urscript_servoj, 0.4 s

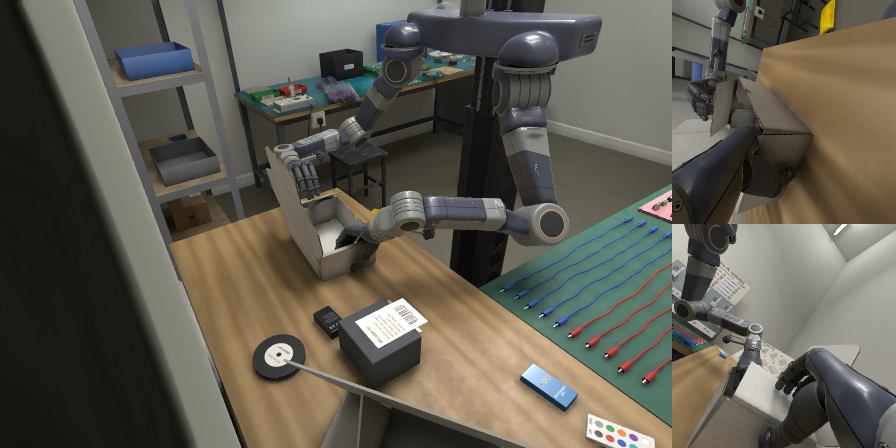R joints 59 39 -73 75 129 -73 -92, 477 -93 125, 13 80 -58, 9 58 81, 52, tips 16 -8 123, 21 58 125, 4 60 125, -13 59 122, -33 75 112. L joints 57 37 -75 93 68 -68 -94, 493 119 22, 51 -8 -85, 22 98 4, 2, tips 18 -42 123, 23 -60 125, 4 -58 125, -13 -55 121, -27 -56 108. Torso joints 541. Base. Camera 879 787 637, -39 -75 -54, -86 51 -7
servoj([1.0382, 0.6871, -1.2747, 1.3047, 2.2557, -1.2781, -1.6078]) # right
rq_move(116) # right
set_thumb([0.016, -0.008, 0.123]) # right
set_index([0.021, 0.058, 0.125]) # right
set_middle([0.004, 0.060, 0.125]) # right
set_ring([-0.013, 0.059, 0.122]) # right
set_little([-0.033, 0.075, 0.112]) # right
servoj([0.9970, 0.6385, -1.3148, 1.6224, 1.1871, -1.1946, -1.6410]) # left
rq_move(249) # left
set_thumb([0.018, -0.042, 0.123]) # left
set_index([0.023, -0.060, 0.125]) # left
set_middle([0.004, -0.058, 0.125]) # left
set_ring([-0.013, -0.055, 0.121]) # left
set_little([-0.027, -0.056, 0.108]) # left
set_torso([0.541])
set_base([0.000, 0.000, 0.0000])

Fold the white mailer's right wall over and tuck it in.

servoj([1.0328, 0.7439, -1.3212, 1.3409, 2.2189, -1.2238, -1.5576]) # right
rq_move(122) # right
set_thumb([0.017, -0.008, 0.123]) # right
set_middle([0.004, 0.058, 0.125]) # right
set_little([-0.031, 0.069, 0.112]) # right
servoj([0.9922, 0.6348, -1.3185, 1.6115, 1.1832, -1.1895, -1.6445]) # left
rq_move(255) # left
set_thumb([0.017, -0.081, 0.098]) # left
set_index([0.019, -0.038, 0.115]) # left
set_middle([0.004, -0.049, 0.121]) # left
set_ring([-0.012, -0.051, 0.119]) # left
set_little([-0.027, -0.055, 0.108]) # left
set_base([0.000, 0.000, 0.0002])
